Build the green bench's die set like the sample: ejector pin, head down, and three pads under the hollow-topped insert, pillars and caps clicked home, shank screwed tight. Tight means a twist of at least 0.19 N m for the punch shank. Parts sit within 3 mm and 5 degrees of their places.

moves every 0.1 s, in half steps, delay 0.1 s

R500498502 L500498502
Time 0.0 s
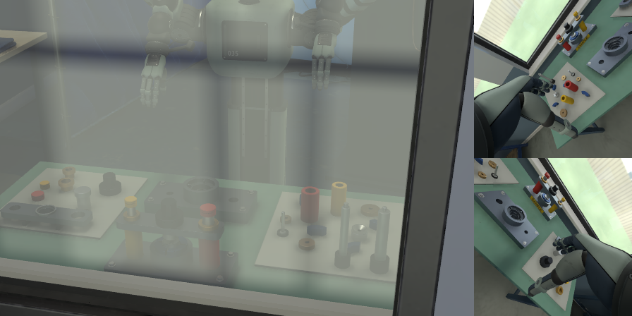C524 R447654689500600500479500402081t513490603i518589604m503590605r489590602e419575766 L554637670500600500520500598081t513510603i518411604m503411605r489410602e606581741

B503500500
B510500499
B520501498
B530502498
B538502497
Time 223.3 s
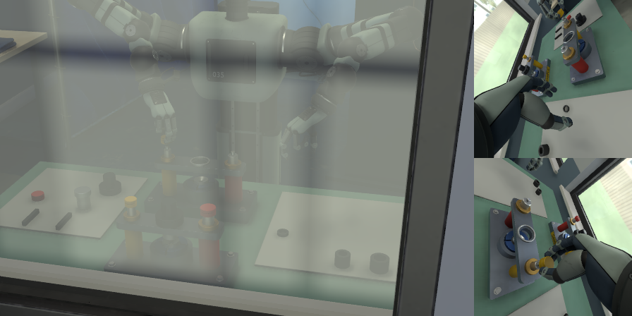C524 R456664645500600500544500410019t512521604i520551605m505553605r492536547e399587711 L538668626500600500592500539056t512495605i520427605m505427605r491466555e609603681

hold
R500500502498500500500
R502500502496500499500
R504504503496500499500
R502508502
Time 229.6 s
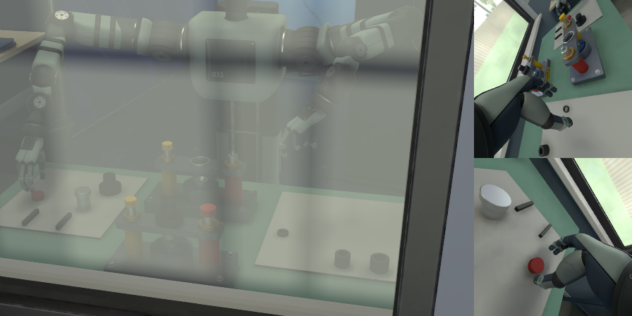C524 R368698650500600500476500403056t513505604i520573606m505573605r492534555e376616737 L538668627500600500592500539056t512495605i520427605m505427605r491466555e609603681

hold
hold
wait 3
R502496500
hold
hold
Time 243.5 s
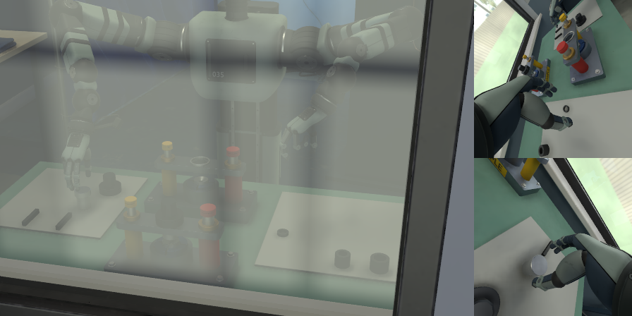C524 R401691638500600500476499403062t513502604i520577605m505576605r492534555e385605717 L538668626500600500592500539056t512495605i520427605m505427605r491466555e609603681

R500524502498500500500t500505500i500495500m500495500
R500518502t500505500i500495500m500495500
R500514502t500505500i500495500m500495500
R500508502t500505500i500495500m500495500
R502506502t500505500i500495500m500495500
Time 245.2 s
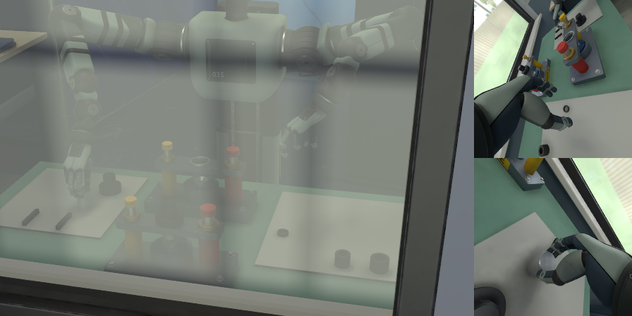C524 R401697638500600499476499403036t513514604i520562605m505563605r492534551e384607715 L538668626500600500592500539056t512495605i520427605m505427605r491466555e609603681

R502470502r500500498
R506448503500494502500t501515498i499492499m500493498r500500498
R512426502500490502500t501517496i499492498m500492497r500500498
R524410501500486500500t501519496i499491498m500491497r500501498
R538406501500482500500
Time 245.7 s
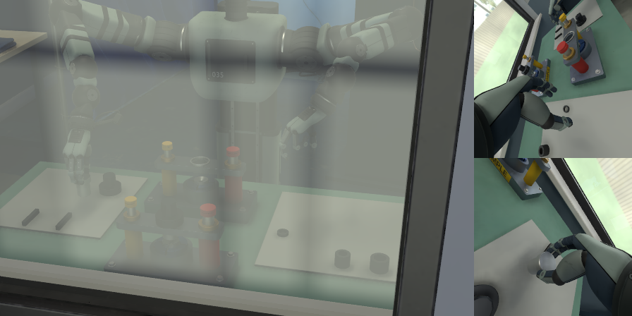C524 R404683638499600499483499401035t513515604i520562605m505563605r492534548e385600720 L538668626500600500592500538056t512495605i520427605m505427605r491466555e609603681

R554408502500480500500t501518496e514464512
R566416502500478500500r500501499e518466505
R574426503500476500500e523462497
R580434504500474500500
R587442502500474498500
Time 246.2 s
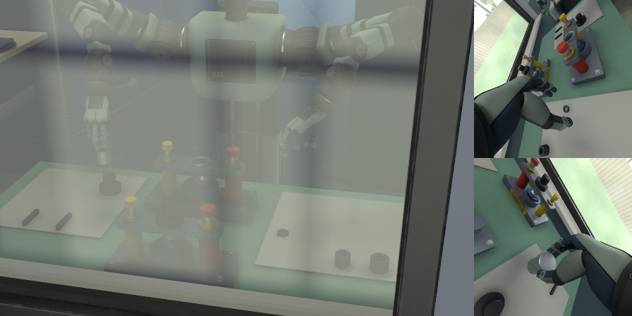C524 R419664639499600499502499400035t513515604i520562605m505563605r492536547e389592722 L538668626500600500592500539056t512495605i520427605m505427605r491466555e609603681

R592448503502474498500
R594456504502474500500
R596462504500474500500
R601470502500476500500
R601478502500478500500
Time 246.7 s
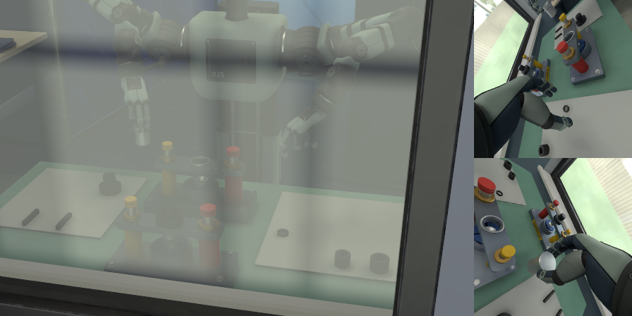C524 R445652639500600500526500403035t513515604i520562605m505563605r492536547e398582717 L538668626500600500592500539056t512495605i520427605m505427605r491466555e609603681

R600490504500478498500
R600500504500480498500e545494456
R590516505500484498500
R576528503498488498500
R550538503
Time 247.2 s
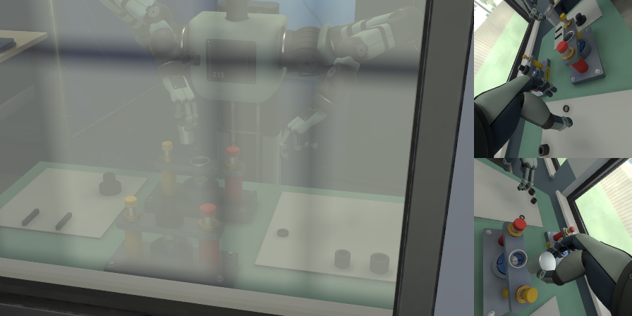C524 R473654639500600500544500410035t513515604i520562605m505563605r492536547e414579704 L538668626500600500592500539056t512495605i520427605m505427605r491466555e609603681

R525542506500498500500
R507532505
R501520504
R499510504
R499504504
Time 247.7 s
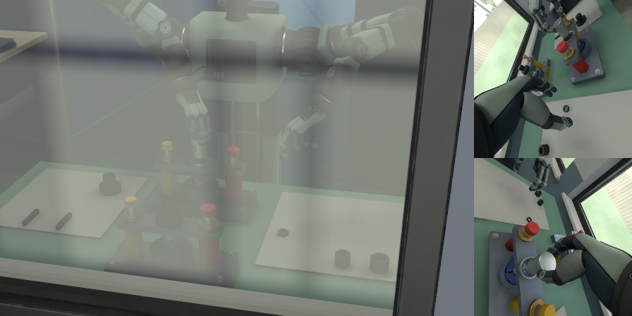C524 R477663640500600500544500410035t513515604i520562605m505563605r492536547e417581699 L538668626500600500592500538056t512495605i520427605m505427605r491466555e609603681

R498500502
hold
hold
hold
hold
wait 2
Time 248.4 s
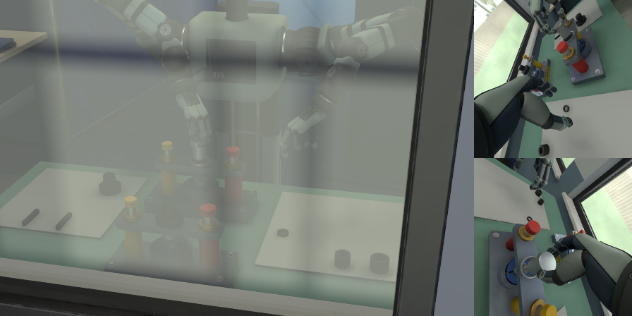C524 R477663639500600500544500410035t513515604i520562605m505563605r492536547e416581699 L538668626500600500592500539056t512495605i520427605m505427605r491466555e609603681

R497496506
hold
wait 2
R500496502
R500498502498500502500
R501500504
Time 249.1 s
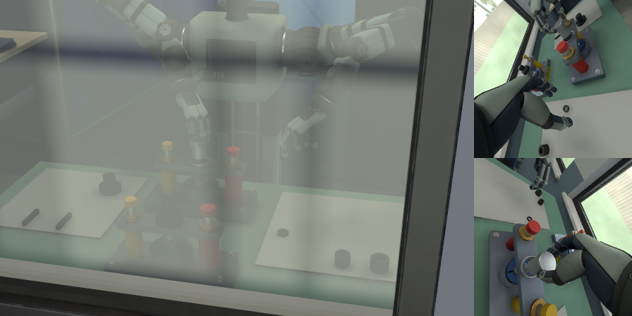C524 R477663640500600500544500410035t513515604i520562605m505563605r492536547e416581699 L538668626500600500592500538056t512495605i520427605m505427605r491466555e609603681

R501502506498500502500
R499506504
R497508504
R498506502
R499506504
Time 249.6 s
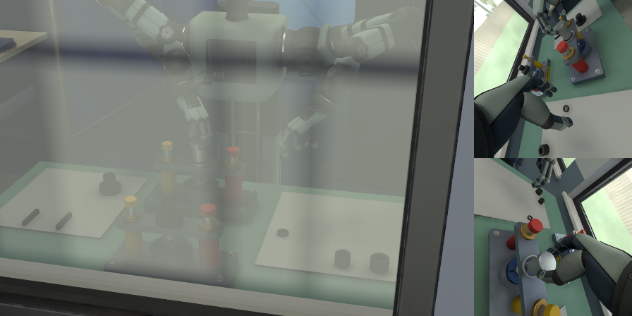C524 R477665640499600499544500410035t513515604i520562605m505563605r492536547e417582698 L538668626500600500592500539056t512495605i520427605m505427605r491466555e609603681

R499506504
R499508504
R500508502
R500506502
R497506504
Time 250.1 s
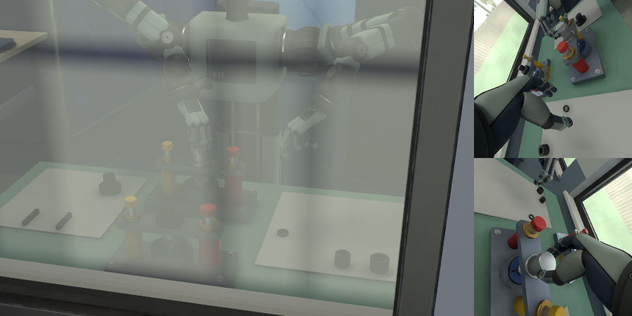C524 R477668640499600499544500410035t513515604i520562605m505563605r492536547e417583697 L538668626500600500592500539056t512495605i520427605m505427605r491466555e609603681

R497506504
R499506504
R499506504
R497506504
R497506504
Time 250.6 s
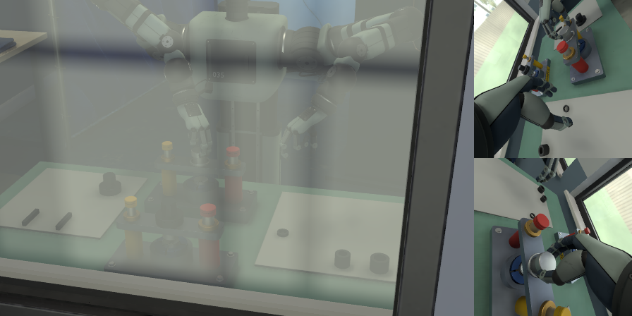C524 R477671640499600499544500410035t513515604i520562605m505563605r492536547e418584695 L538668626500600500592500538056t512495605i520427605m505427605r491466555e609603681

R499508504
R499508504
R497506504
R497506504
R499506504
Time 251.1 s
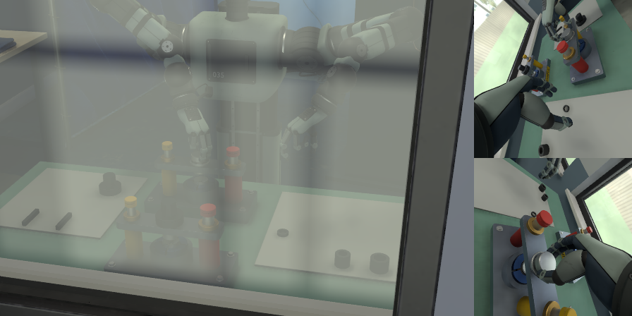C524 R477674640499600499544500410035t513515604i520562605m505563605r492536547e418586694 L538668626500600500592500539056t512495605i520427605m505427605r491466555e609603681

R499504504
R500502502
hold
hold
hold
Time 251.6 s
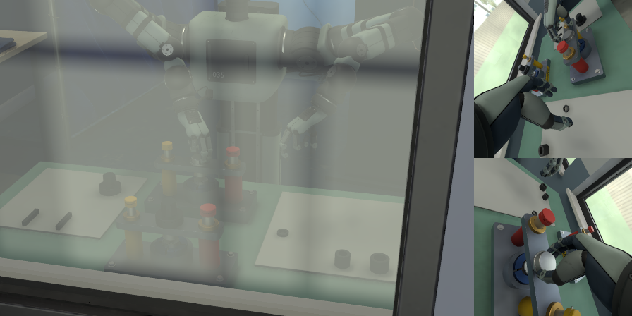C524 R477675640499600499544500410035t513515604i520562605m505563605r492536547e418587693 L538668626500600500592500538056t512495605i520427605m505427605r491466555e609603681

Rt500509499i499495499m500496499
Rt499500500i500499500m500499500
R497494504t500499500i500501500m500501500
R497488504i500501500
R497480504t501500500i500501500m500501500
R495470503500498500500t500498500i500503500m500503500r500499502e490494513
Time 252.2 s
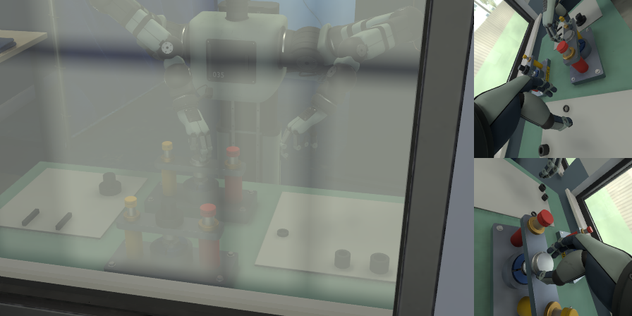C524 R477673640499600499544499410038t513513605i520563605m505564605r492536547e418585694 L538668626500600500592500539056t512495605i520427605m505427605r491466555e609603681

R481456507500492498500t500495500i500506500m500506500r500499504
R460448514500484498500t500492500i500509500m500509500r500498505
R434450523503472496500t500490500i500511500m500510500r500499505
R415458528503466496500t500489500i500511500m500511500r500499504
R407472527503464496500i500508500m500508500r500500503
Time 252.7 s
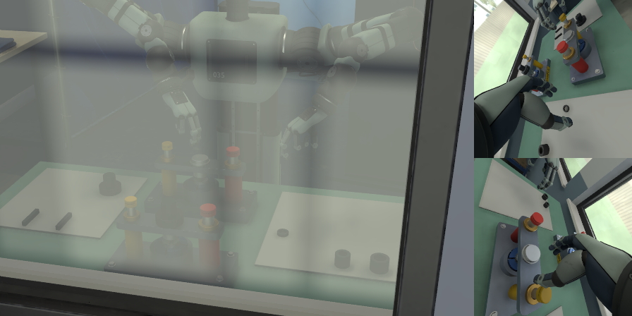C524 R467662643501600500558499418058t513504605i520575606m505575606r492534553e407584704 L538668626500600500592500538056t512495605i520427605m505427605r491466555e609603681

R409484527505462497500
R415496526505462497500
R418502524505462497500
R420510525504462499500
R422516525504462499500
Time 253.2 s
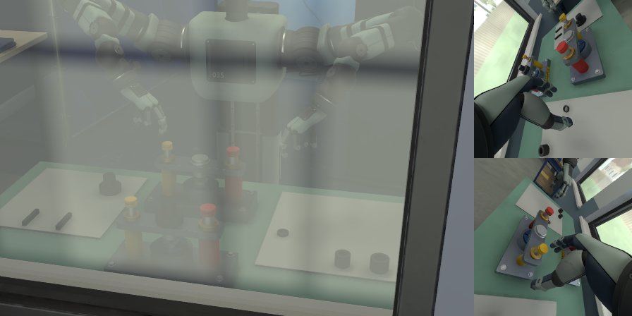C524 R443660650504600504582499443070t513498605i520581606m505581606r492534555e390591720 L538668626500600500592500539056t512495605i520427605m505427605r491466555e609603681

R424524525506462499500
R424534523506462499500
R428550522504462499500e499514478
R432562522504464499500e503518464
R445574518506468501500e509520455
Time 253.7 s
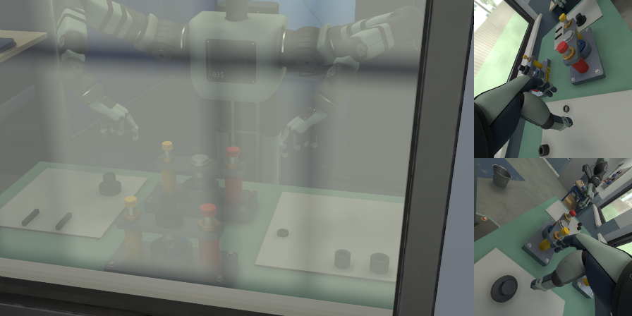C524 R423670656503600509597499475071t513498605i520581606m505581606r492534555e388595720 L538668626500600500592500539056t512495605i520427605m505427605r491466555e609603681

R462580513504472501500
R478572509502482500500
R489556506500492500500
R495540505500496502500
R499526506
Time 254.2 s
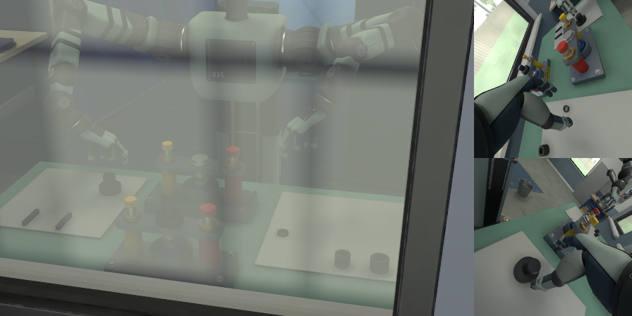C524 R415688658501599512600500493071t513498605i520581606m505581606r492534555e389601711 L538668626500600500592500539056t512495605i520427605m505427605r491466555e609603681

R500514502
hold
hold
R502500502
hold
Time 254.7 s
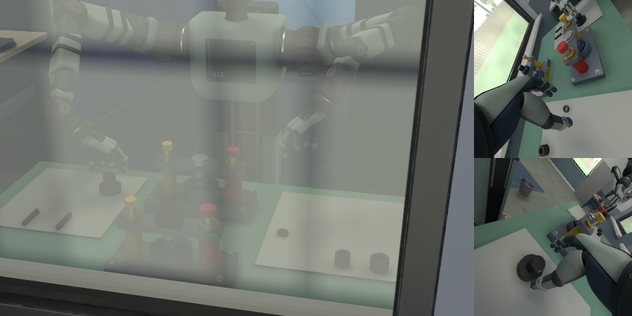C524 R414691658500599512600500494071t513498605i520581606m505581606r492534555e390603709 L538668626500600500592500539056t512495605i520427605m505427605r491466555e609603681

hold
R500498502
hold
hold
R502498500
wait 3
R499514504
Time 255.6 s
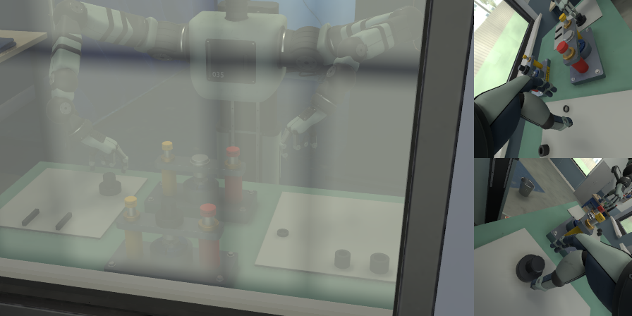C524 R415691658500599512600500494071t513498605i520581606m505581606r492534555e390603709 L538668626500600500592500539056t512495605i520427605m505427605r491466555e609603681

R499530506498500500500
R499540508
R501542508498502500500
R501538508
R501532506
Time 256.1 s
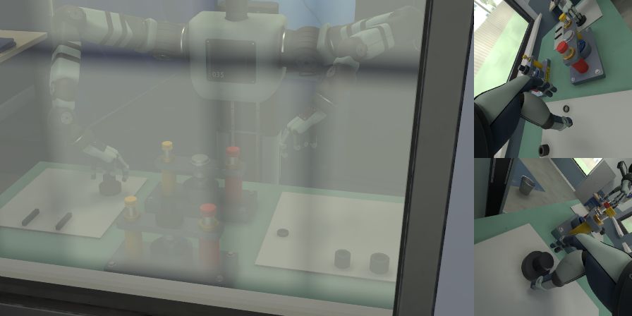C524 R415699659501599511600500493071t513498605i520581606m505581606r492534555e389607707 L538668626500600500592500539056t512495605i520427605m505427605r491466555e609603681

R501522504
R501514504
R499508504
hold
hold
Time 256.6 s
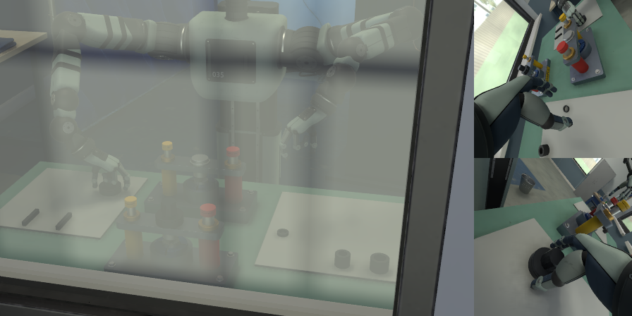C524 R415705660501599511600500493071t513498605i520581606m505581606r492534555e388610706 L538668626500600500592500539056t512495605i520427605m505427605r491466555e609603681

hold
R502500502t500503500i500498500m500497500
Rt500504500i500496500m500495500
Rt500504500
Rt500504500i500496500m500495500
R500498502t500504500i500496500m500495500
Rt500499500i500496500m500495500
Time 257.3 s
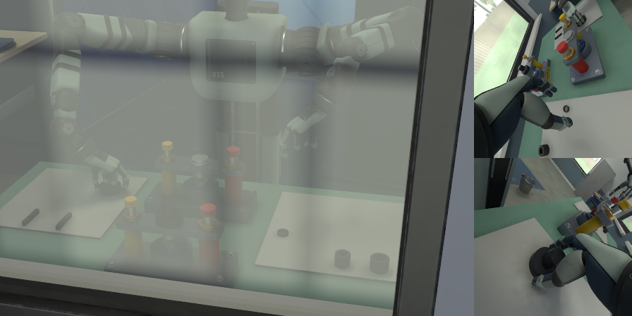C524 R415705660501599511600500493059t513503605i520575606m505574606r492534555e388610706 L538668626500600500592500539056t512495605i520427605m505427605r491466555e609603681

Ri500496500m500495500
Ri500496500m501500500
Ri500496500
Ri499500500m500499500
Rt500508500i499497500m500495499r500500499
Rt500516500i499493500m500491499r500500497
Rt501520499i499491499m500490498
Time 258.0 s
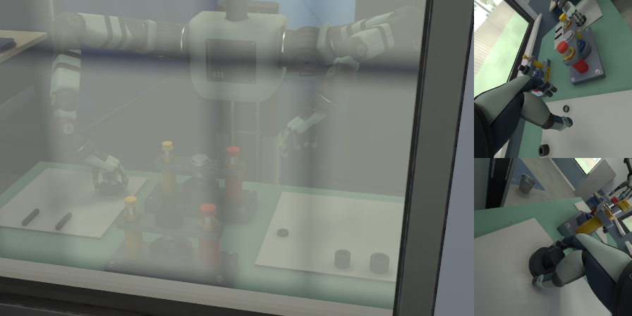C524 R415705660501599511600500493055t513504605i520571606m505571605r492534554e388610706 L538668626500600500592500539056t512495605i520427605m505427605r491466555e609603681

Ri499491499m500490498r500500498
Rt501519499i499490499m500488498r500500498
Rr500500498
Rr500500498
Rr500500498
hold
R500496502r500501498
R500488502
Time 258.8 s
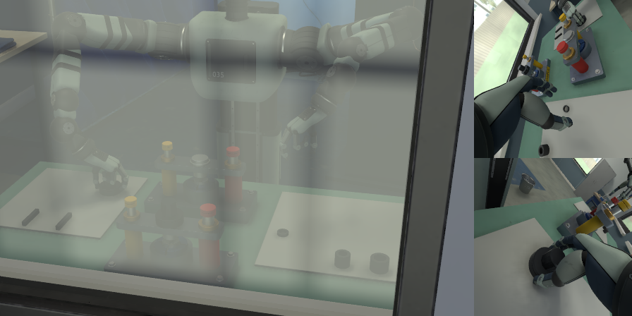C524 R415705660501599511600500493053t513504605i520570605m505570605r492534549e389610706 L538668626500600500592500539056t512495605i520427605m505427605r491466555e609603681

R500476502500496498500
R502460502500490498500
R506444501500484500500t501520498m499490498r500501499
R510430499500476502500
R515422496500470500500
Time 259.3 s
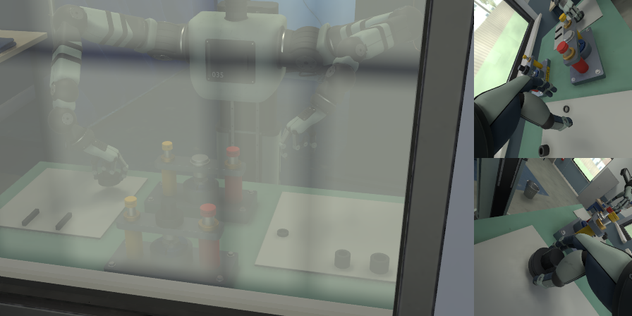C524 R415694660500599511600500505053t513504605i520570605m505570605r492536547e392603706 L538668626500600500592500538056t512495605i520427605m505427605r491466555e609603681

R519422495500466500500
R523428493500464500500
R529434492500462500500
R533438493500462500500
R536444491500462500500
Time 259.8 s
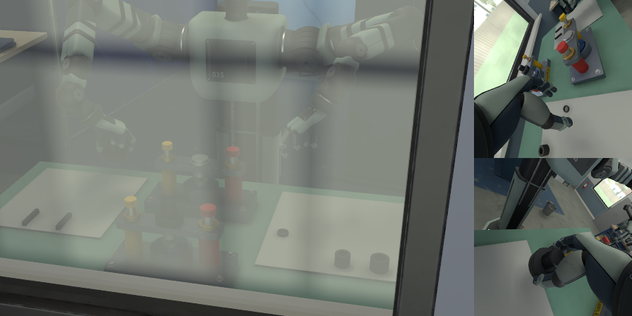C524 R422675657496599510593500538053t513504605i519570605m504570605r492536547e404590701 L538668626500600500592500539056t512495605i520427605m505427605r491466555e609603681

R540450490500462500500
R544454490500464500500
R546458488500464500500
R546462487500462500500
R550468487500462500500
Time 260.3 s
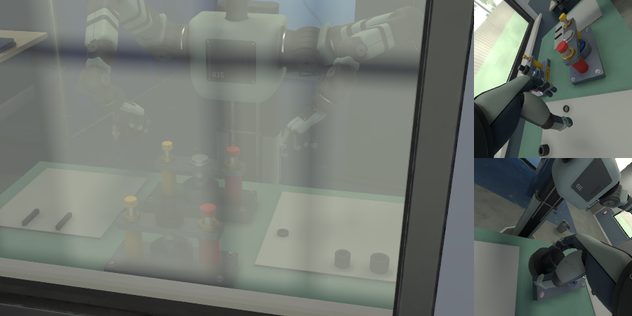C524 R434664654492599509574500567053t513504605i519570605m504570605r492536547e420583695 L538668626500600500592500539056t512495605i520427605m505427605r491466555e609603681

R552470487500464500500
R555474486500464500500
R557478484500464498500
R559482484500464498500t500520499m501490498
R561486485500462500500
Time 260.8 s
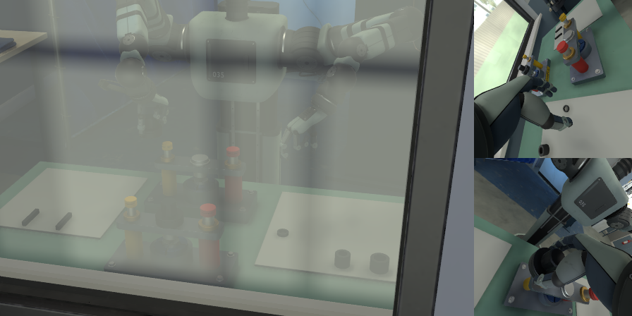C524 R448658649490599506550500587053t513504605i519570605m504570605r492536547e434582691 L538668626500600500592500539056t512495605i520427605m505427605r491466555e609603681

R565492483500462500500
R569496482500464500500e556526476
R572504480498466500500e550534475
R567512481498468500500
R561520485500474498500
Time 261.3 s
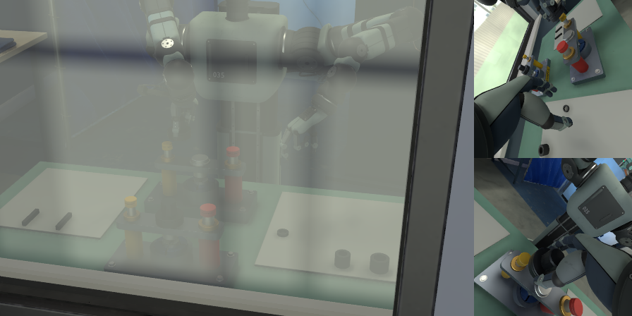C524 R468659643487599502514500599053t512504605i520570605m505570605r492536547e453589684 L538668626500600500592500539056t512495605i520427605m505427605r491466555e609603681

R552526487500484498500
R536530491
R519530497498498500500
R506524501
R499516504
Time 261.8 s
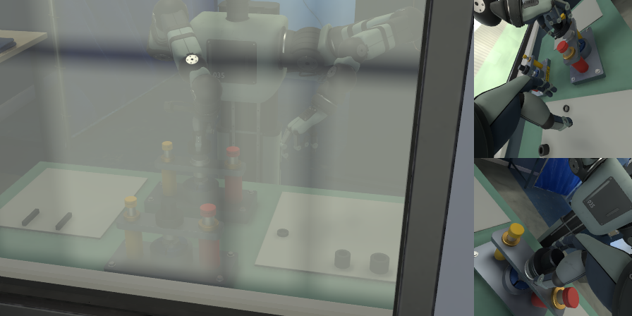C524 R477667640488599501507500600053t512504605i520570605m505570605r492536547e460596680 L538668626500600500592500539056t512495605i520427605m505427605r491466555e609603681

R497510506
R499504504
hold
hold
R497496504
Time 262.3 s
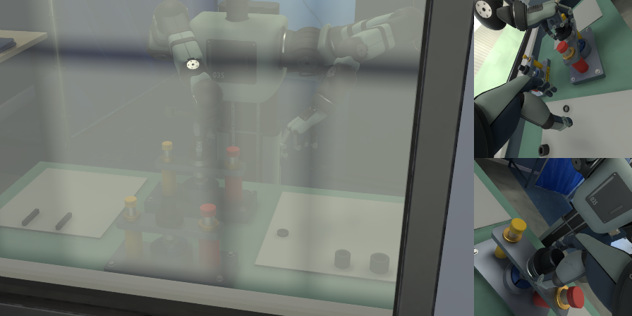C524 R477669640488599501507500600053t512504605i520570605m505570605r492536547e460597680 L538668626500600500592500538056t512495605i520427605m505427605r491466555e609603681

hold
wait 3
R497496506
hold
Rt502520498
hold
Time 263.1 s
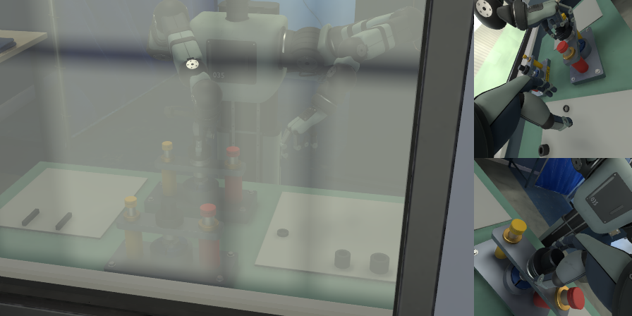C524 R477669640488599501507500600053t512504605i520570605m505570605r492536547e460597680 L538668626500600500592500539056t512495605i520427605m505427605r491466555e609603681

hold
hold
R499500504497500506500
R499502506497500510500
R499504506e505508497
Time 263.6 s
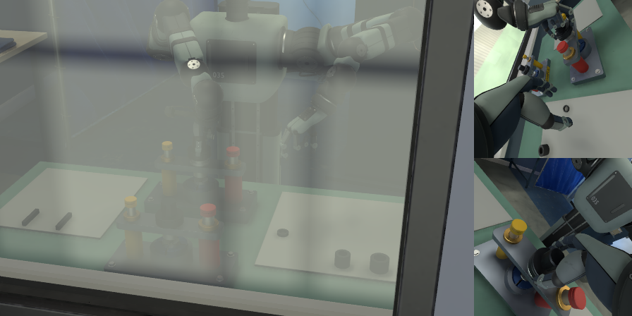C524 R477670640484599499507502600053t513504605i520570605m505570605r492536547e461597680 L538668626500600500592500538056t512495605i520427605m505427605r491466555e609603681

R499506504e497512493
R497506504e499512494
R499506504e501512494
R499506504
R499506504498500500500
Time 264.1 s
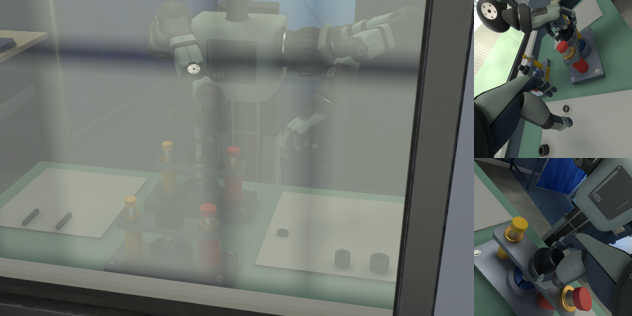C524 R477672640483599499507502600053t513504605i520570605m505570605r492536547e461598679 L538668626500600500592500538056t512495605i520427605m505427605r491466555e609603681

R499506504
hold
R497500504
R497496504
hold
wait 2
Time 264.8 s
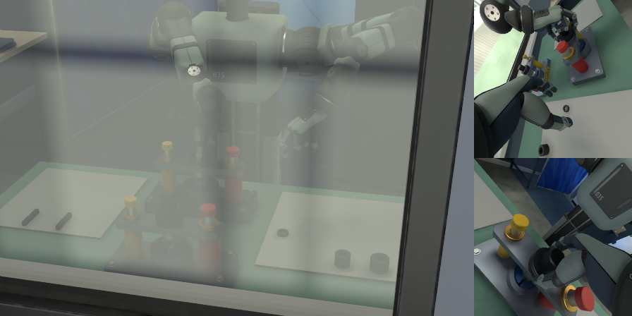C524 R477673640484599499507502600053t513504605i520570605m505570605r492536547e461599679 L538668626500600500592500539056t512495605i520427605m505427605r491466555e609603681

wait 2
R499496504500526500500t501518499
R500496502500556502500i500492499m500491498
R500498502500582502500t501517499
R500496500500602500500i499493499
R498496500500612500500t502516499
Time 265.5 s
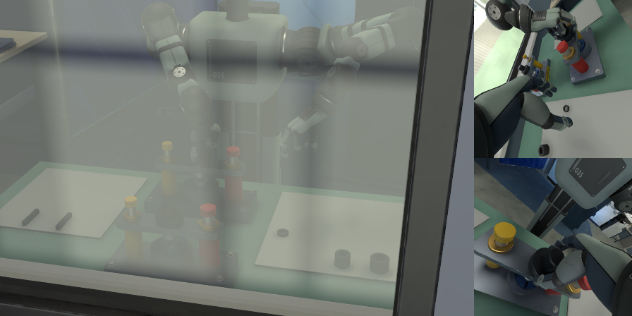C524 R477673640484599506551503586053t512504605i520569605m506570605r492536547e452599678 L538668626500600500592500538056t512495605i520427605m505427605r491466555e609603681

R498496502500612500500
R498496502500612502500m499492499
R496496501500612502500t503516500e391498539
R496496501500614500500i500494500
R494496501500614500500
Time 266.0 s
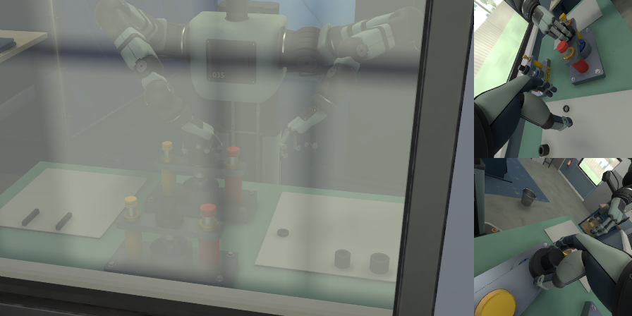C524 R477674640498599517600503498053t511504605i520569605m505570605r492536547e422596685 L538668626500600500592500538056t512495605i520427605m505427605r491466555e609603682

R493496503500614502500
R495498505500612502500
R495498505500614502500
R495498505500614502500
R495498507500608502500t503514500i499491500m500490498e555468484
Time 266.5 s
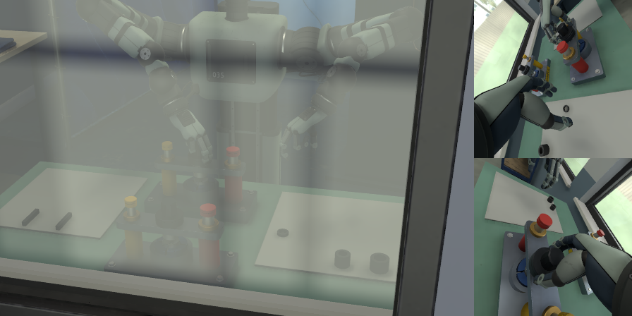C524 R476674639514598511546503411053t513505605i520571605m505571606r492536547e409592695 L538668626500600500592500539056t512495605i520427605m505427605r491466555e609603682

R497498508500600502500e581472471
R497498506500598502500
R499498506500598502500
R499498506500592502500
R499498506500580502500
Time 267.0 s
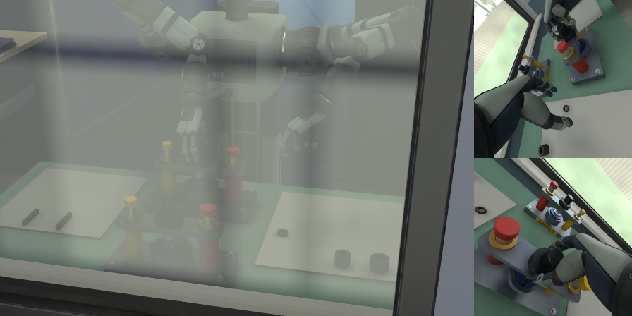C524 R476674640516599495456502410053t514504605i520570606m505570605r492536547e432584689 L538668626500600500592500538056t512495605i520427605m505427605r491466555e609603681

R499500506502556500500t500515499i499493499
R499500504502528500500
hold
hold
hold
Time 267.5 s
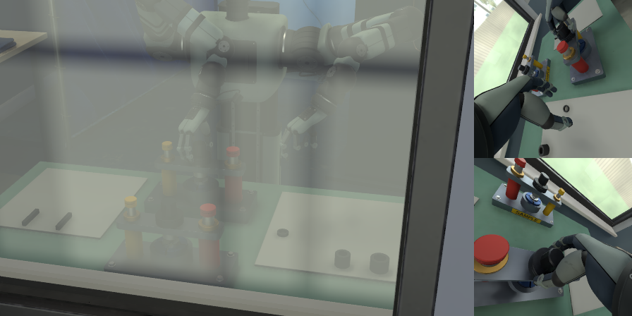C524 R476674640513599490429502430053t512504605i520570605m505570605r492536547e447584687 L538668626500600500592500538056t512495605i520427605m505427605r491466555e609603681

Rt501508500i499496500m500495499
Rt500501500i500499500m500499500
R499498504500496500500t500499500i500501500m500501500
R499498504500488500500
R498500502500468500500t500499500i500501500m500501500
R498500500500446498500t500499500i500501500m500501500
R498500502500424498500t500496500i500504500m500504500
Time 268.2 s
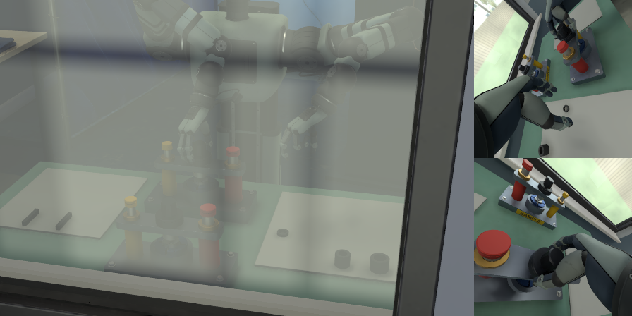C524 R476674640514599493442502419058t512502605i520572605m505572605r492536547e440583688 L539668626500600500592500539056t512495605i520427605m505427605r491466555e609603681

R498500502500406498500t500493500i500509500m500510500r500499504e397498529
R500500502500398498500m500508500e417486543
R502496500498394498500t500498500r500499505e432496537
R504496501498390498500t500501500m501501500r500499504
R504498499498388498500t500502500r500499504
